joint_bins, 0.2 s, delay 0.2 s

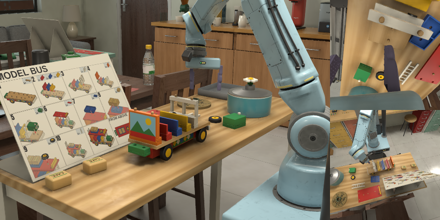R joints -19 23 -46 107 2 83 -2, 470 -85 181, -10 20 -97, 86 52 1, 72. Torso joints 432. Camera -273 1010 485, 59 -76 -28, -79 -62 0

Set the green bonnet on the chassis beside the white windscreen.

152 142 126 120 141 134 129 254 128
